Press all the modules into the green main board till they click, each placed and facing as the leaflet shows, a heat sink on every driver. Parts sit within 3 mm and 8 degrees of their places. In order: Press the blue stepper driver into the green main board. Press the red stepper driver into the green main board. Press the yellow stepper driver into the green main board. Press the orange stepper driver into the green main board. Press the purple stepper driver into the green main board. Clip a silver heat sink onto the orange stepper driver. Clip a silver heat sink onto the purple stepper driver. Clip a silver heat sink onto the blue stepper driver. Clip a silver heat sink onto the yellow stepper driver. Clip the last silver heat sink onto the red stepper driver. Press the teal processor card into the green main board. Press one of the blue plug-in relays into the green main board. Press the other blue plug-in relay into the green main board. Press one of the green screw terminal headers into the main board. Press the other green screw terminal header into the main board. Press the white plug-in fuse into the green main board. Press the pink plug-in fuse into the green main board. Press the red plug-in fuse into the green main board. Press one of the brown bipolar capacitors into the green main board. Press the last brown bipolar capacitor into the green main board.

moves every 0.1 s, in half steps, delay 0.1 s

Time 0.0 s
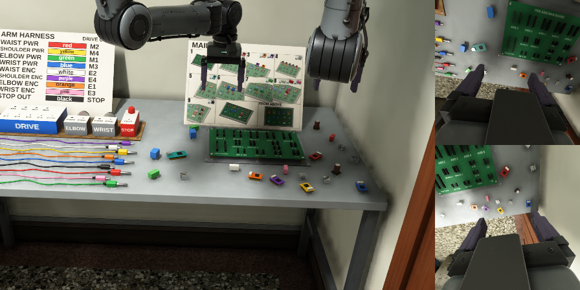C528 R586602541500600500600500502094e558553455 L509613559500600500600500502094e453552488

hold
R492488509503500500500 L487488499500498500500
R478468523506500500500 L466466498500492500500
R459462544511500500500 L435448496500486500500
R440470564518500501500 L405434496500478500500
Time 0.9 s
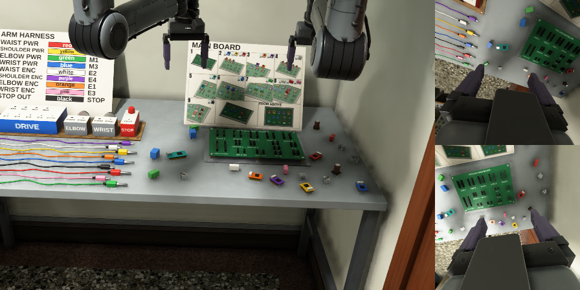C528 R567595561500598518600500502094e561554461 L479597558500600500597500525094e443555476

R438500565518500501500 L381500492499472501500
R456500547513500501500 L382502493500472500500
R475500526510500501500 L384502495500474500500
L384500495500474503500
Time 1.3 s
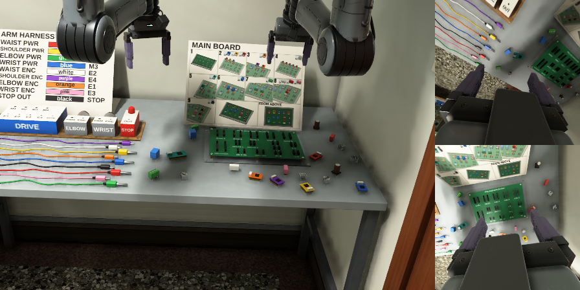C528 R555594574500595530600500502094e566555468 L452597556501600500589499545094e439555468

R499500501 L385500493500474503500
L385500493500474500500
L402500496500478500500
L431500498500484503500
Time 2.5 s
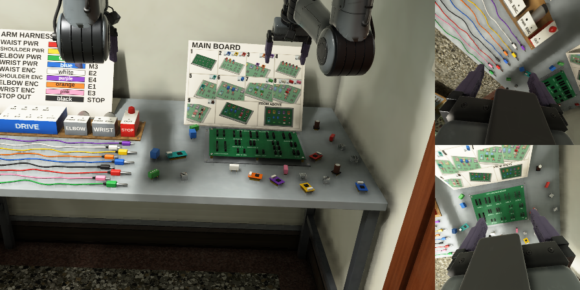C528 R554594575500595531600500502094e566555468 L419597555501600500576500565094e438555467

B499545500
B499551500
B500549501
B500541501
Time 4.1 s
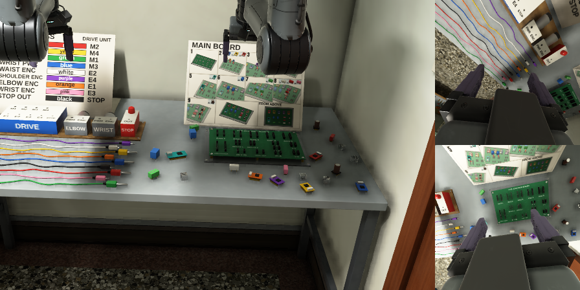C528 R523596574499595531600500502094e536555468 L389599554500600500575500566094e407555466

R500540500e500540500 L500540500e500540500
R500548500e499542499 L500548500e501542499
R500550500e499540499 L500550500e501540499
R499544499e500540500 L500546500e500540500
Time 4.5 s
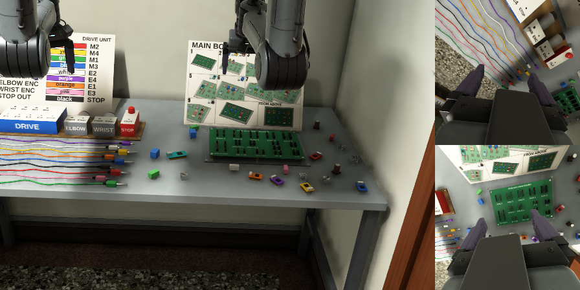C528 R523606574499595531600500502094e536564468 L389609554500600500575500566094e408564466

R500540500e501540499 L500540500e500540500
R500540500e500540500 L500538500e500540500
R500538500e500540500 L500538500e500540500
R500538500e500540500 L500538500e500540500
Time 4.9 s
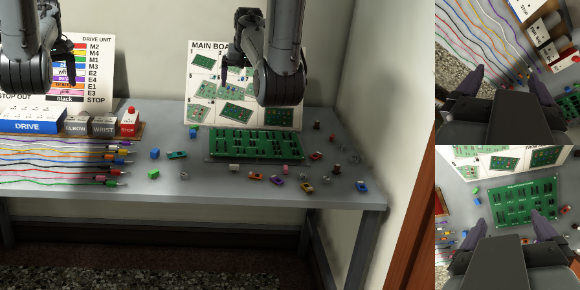C528 R523615574499595531600500502094e535573468 L389618554500600500575500566094e408573466

R501540501e500540500 L500540500e500540500
R500538500e500540500 L500538500e500540500
R500538500e500540500 L500538500e500540500
R500538500e500540500 L500540500e500540500
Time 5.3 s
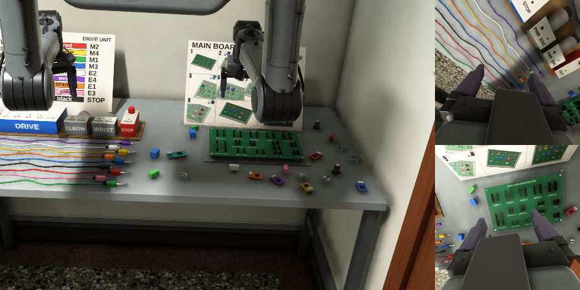C528 R523624574499595531600500502094e535582468 L389627554500600500575500566094e408582466

R500542500e500540500 L500542500e500540500
R500540500e500540500 L500540500e500540500
R500538500e500540500 L500538500e500540500
R500538500e500540500 L500538500e500540500
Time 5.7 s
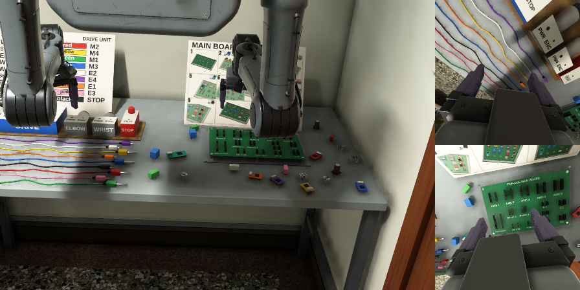C528 R523633574499595531600500502094e535591468 L389636554500600500575500566094e408591466

R500540500e500540500 L500540500e500540500
R500536500e500540500 L500536500e500540500
R500528500e501540501 L500528500e499540501
R500518500e501528501 L500518500e499528501
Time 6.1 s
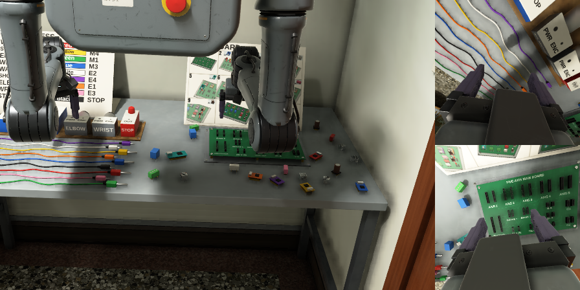C528 R523641574499595531600500502094e535600468 L389644554500600500575500566094e408600466

hold
hold
hold
hold
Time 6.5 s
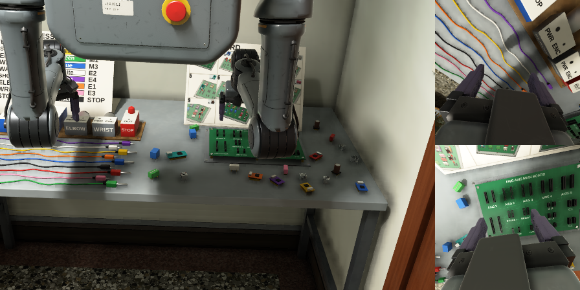C528 R523643574499595531600500502094e536603468 L389646554500600500575500566094e407603466

R503502497500502500500
R519502488497510500500
R540500478496520502500
R570500459494534500500
R592502444490546502460
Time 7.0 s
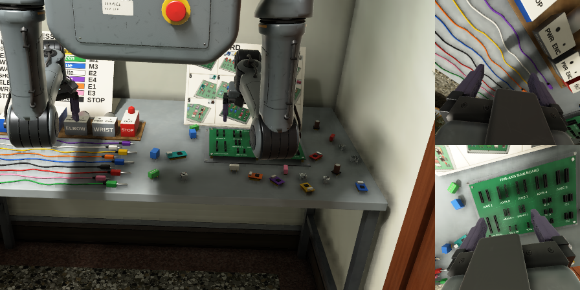C528 R528643571501595530600500494094e537603466 L389646554500600500575500566094e407603466

R603502438489550503460
R603502438489552503460
R603502438490552505464
R604500436490552505500
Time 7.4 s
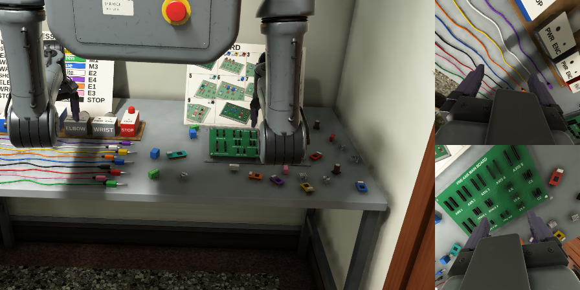C528 R549643558509598520591501458074e540602458 L389646554500600500575500566094e408603466

R602502436490554505500
R602502436492554506500
R600500438493552507500
R600502438493552507500
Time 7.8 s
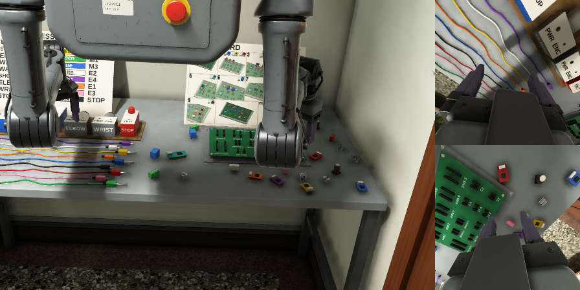C528 R572643544510599510567501425053e537601455 L389646554500600500575500566094e408603466

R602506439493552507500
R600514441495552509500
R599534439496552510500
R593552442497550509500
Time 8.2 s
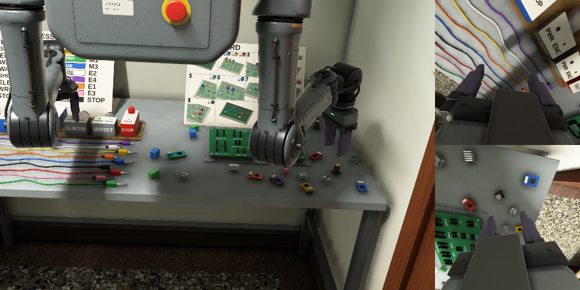C528 R595645530506600502532500405053e537602460 L389646554500600500575500566094e408603466

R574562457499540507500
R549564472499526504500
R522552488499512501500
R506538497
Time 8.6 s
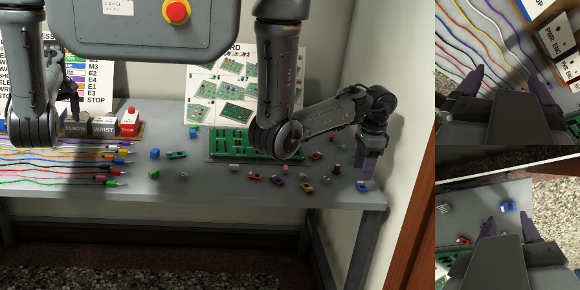C528 R611657520500600501502501400053e537603471 L389646554500600500575500566094e408603466

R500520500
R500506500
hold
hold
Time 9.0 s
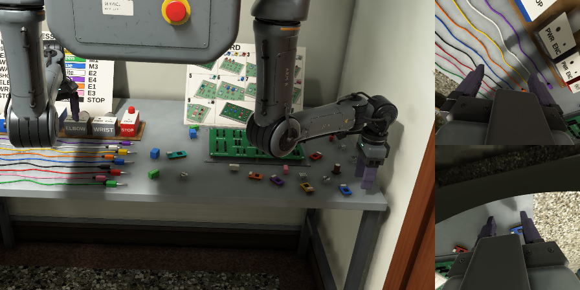C528 R612662520500600500501500400053e537603473 L389646554500600500575500566094e407603466

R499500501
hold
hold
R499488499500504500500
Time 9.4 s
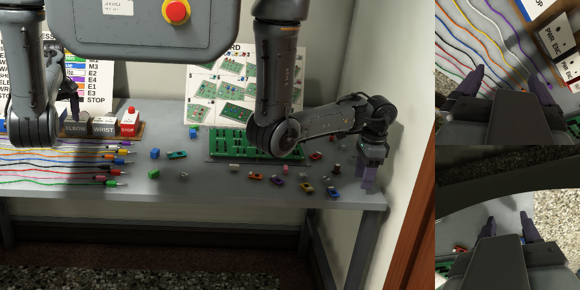C528 R612662520500600500501500400053e537603473 L389646554500600500575500566094e407603466

R494478497500512500500
R486480495500530500500
R474490489500552500487
R466496487500566500500
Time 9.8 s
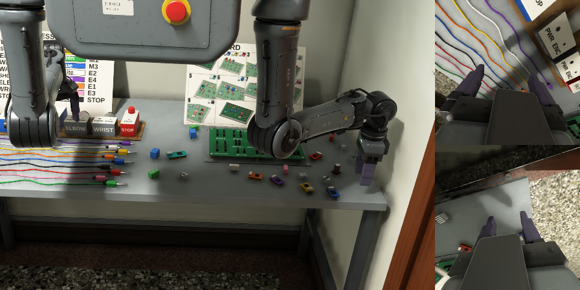C528 R610659519500600500489500401053e537603470 L389646554500600500575500566094e407603466

R461500485500574500500
R461502485500576500500
R461500485499576501500
R461500485500576503500
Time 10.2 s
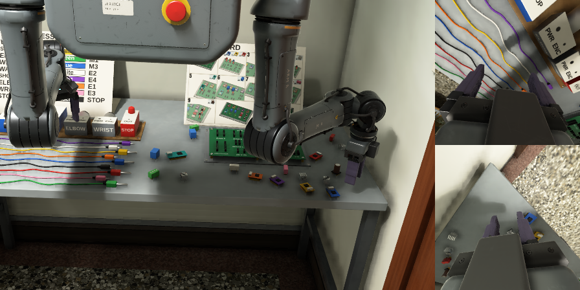C528 R602658516501600500439501421040e534603464 L389646554500600500575500566094e407603466

R464502485500574500500
R467508488500566500500
R474512489500552500500
R486516495500530500500
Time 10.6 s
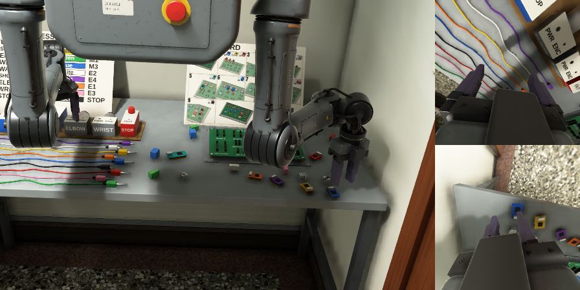C528 R594659513500600500406500466040e533602458 L389646554500600500575500566094e407603466

R494518497500512500500
R497512500
hold
hold
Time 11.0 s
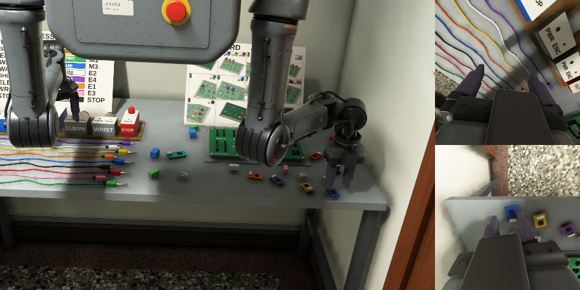C528 R592662512500600500402500480040e529602460 L389646554500600500575500566094e407603466

hold
R491504495
R483508492499498501500
R487512493
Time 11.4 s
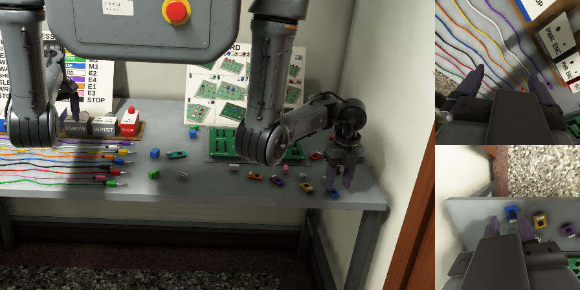C528 R591662512500600500402500480040e528602460 L389646554500600500575500566094e407603466

R497516497
R501516501
R499512501500500500478
R500506500
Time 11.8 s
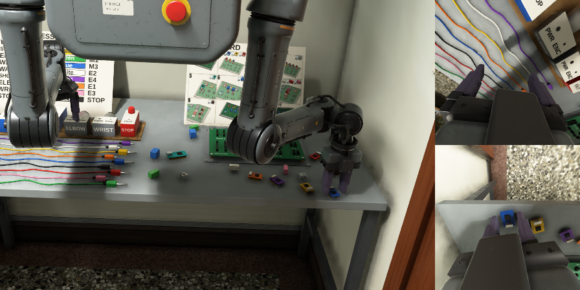C528 R589666511500600500402499479040e525602463 L389646554500600500575500566094e407603466

R500504500
R500502500
hold
hold
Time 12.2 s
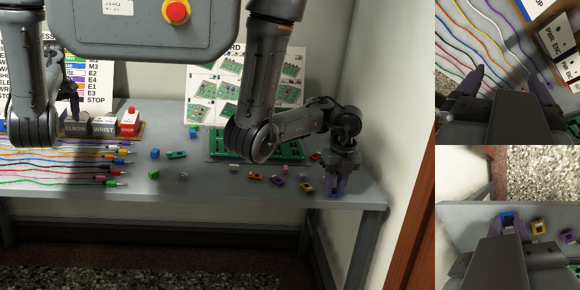C528 R589667511500600500402500479026e524602464 L389646554500600500575500566094e407603466

hold
hold
R500490503500498500500
R497476506500494500500
R492464514500482500500
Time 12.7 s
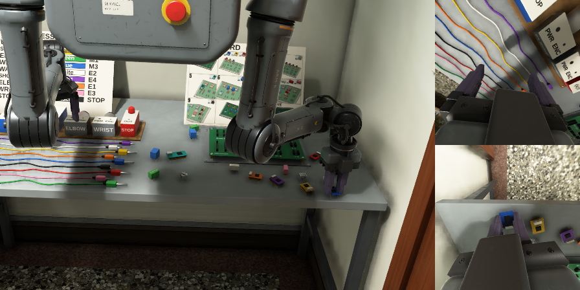C528 R589665511500600499403500478026e525602463 L389646554500600500575500566094e407603466

R481458529501468501500
R469464548501450501500
R459476560500436500500
R454488569500426500500
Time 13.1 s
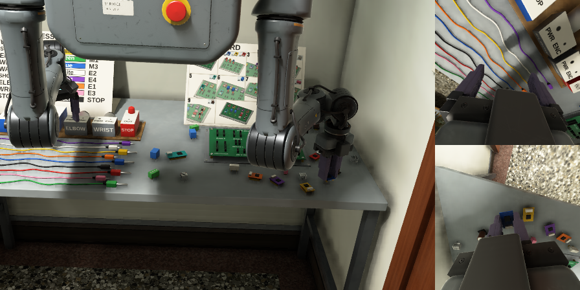C528 R584657519500600499414500449026e534601454 L389646554500600500575500566094e408603466

R452496571501422501500
R452498573501422501500
R452500573501422501500
R454500572501422501500
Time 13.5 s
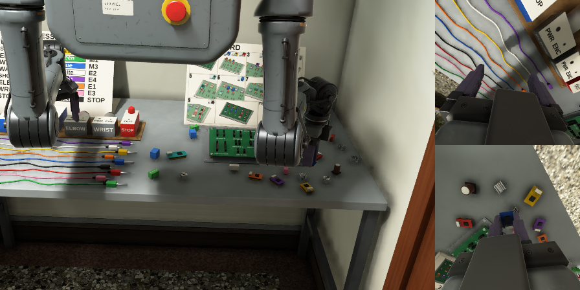C528 R573656535500600499458500409026e538602457 L389646554500600500575500566094e407603466

R454498572500422500500
R454498572500420500500
R454500572501420501500
R451500572501422501500
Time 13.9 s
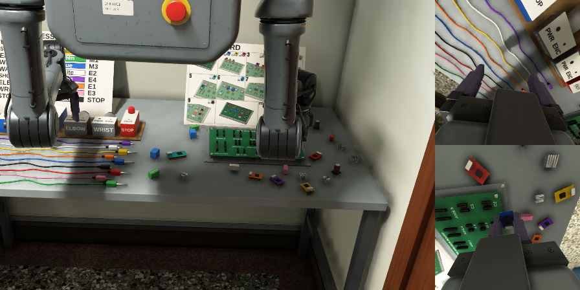C528 R563656551501600499518499402026e539603466 L389646554500600500575500566094e407603466

R451500572500422500500
R454500572500422500500
R454498572501422501500
R451498572501422501500
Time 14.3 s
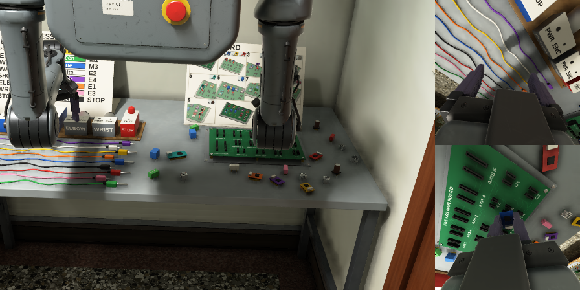C528 R553656567501600499571499430026e538603478 L389646554500600500575500566094e407603466

R452500571500422500500
R456502566500428500500
R461504559501436501500
R469508545501452501500
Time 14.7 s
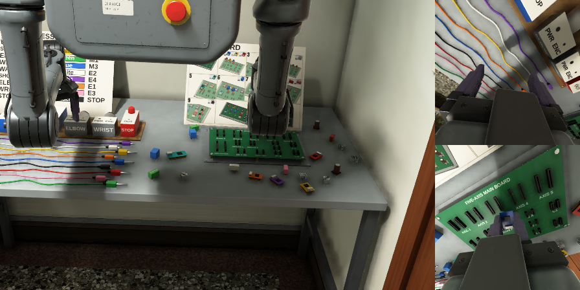C528 R543657582501600500598499480026e535601491 L389646554500600500575500566094e407603466

R481512529501468501500
R492512514500482500500
R497508506
hold
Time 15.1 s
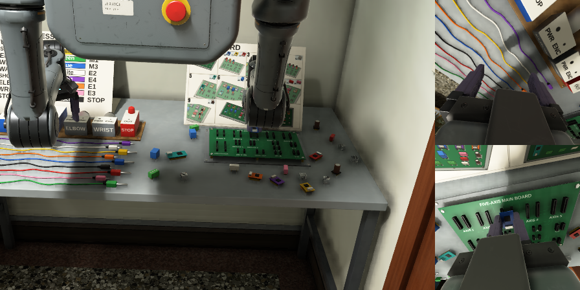C528 R539659588500600500600500502026e534599498 L389646554500600500575500566094e407603466

hold
R500500497
hold
hold
R501504501
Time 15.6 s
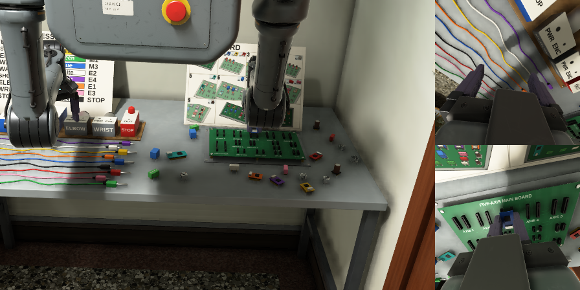C528 R539659588500600500600500502026e534599498 L389646554500600500575500566094e407603466

R501506501
R501510501
R500512500
hold
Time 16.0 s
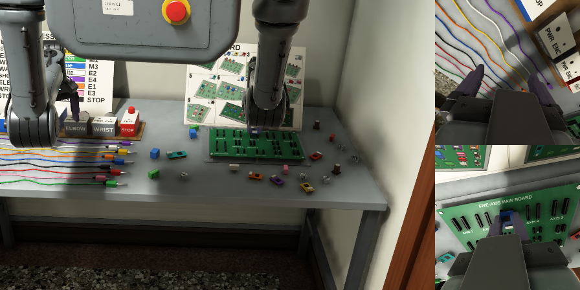C528 R539661588500600500600500502026e534599498 L389646554500600500575500566094e407603466

hold
R500512497
R500520497
R500522497
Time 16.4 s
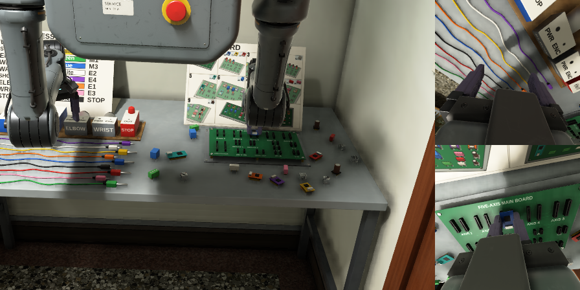C528 R539662588500600500600500502026e534599498 L389646554500600500575500566094e407603466

R500518497
R500508497
R500500497
R501498499
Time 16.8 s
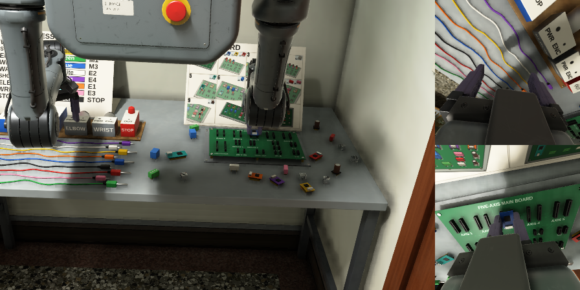C528 R539662588500600500600500502026e534599498 L389646554500600500575500566094e408603466

hold
hold
hold
R500498500500500500510
R500500500500500500509
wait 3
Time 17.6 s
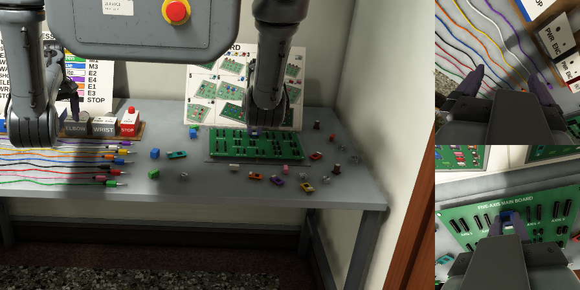C528 R539662588500600500600500502030e534599498 L389646554500600500575500566094e407603466

hold
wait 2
R503480497500496500500
R508464494500488500500
R524470487500468500500
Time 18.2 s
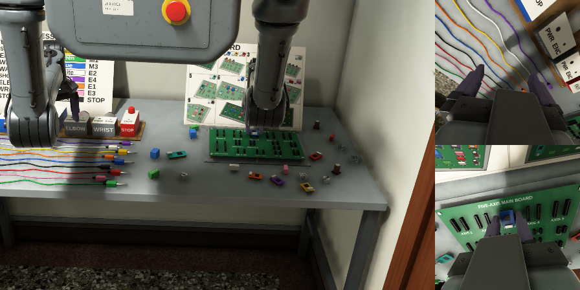C528 R539660588500600500600500503035e534599498 L389646554500600500575500566094e407603466

R539484479501448501505
R549492475501434501500
R554498472501426501500
R556500470503422503500
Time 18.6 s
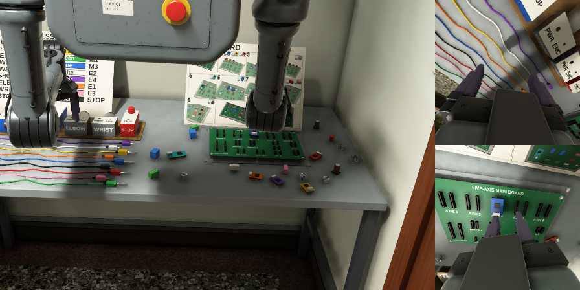C528 R547655584500600501592500539035e534600494 L389646554500600500575500566094e408603466

R554502469503422503500
R554502469501422501500
R556500470501422501500
R556498470501422501500
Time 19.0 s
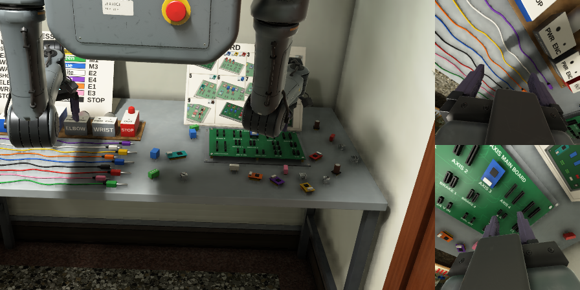C528 R559655577497600502554500584040e534601492 L389646554500600500575500566094e408603466

R554500469500422503500
R556502467499422504500
R556500470500422503500
R557498469500424503500
